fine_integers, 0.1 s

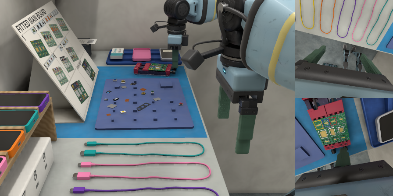R 422 -452 32, -1 -1 -100, -22 -98 1, 0. L 404 226 141, 0 0 -100, 0 -100 0, 110. Base. Camera 572 722 426, -3 -91 -41, -100 4 0
42249,-45213,3186,31152,-3479,-179,0,40448,22621,14149,31401,-4,0,11000,0,0,0

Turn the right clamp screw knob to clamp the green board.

41910,-46459,3090,31155,-3507,-195,0,40448,22580,14155,31405,-3,-2,11000,-3,-1,-1
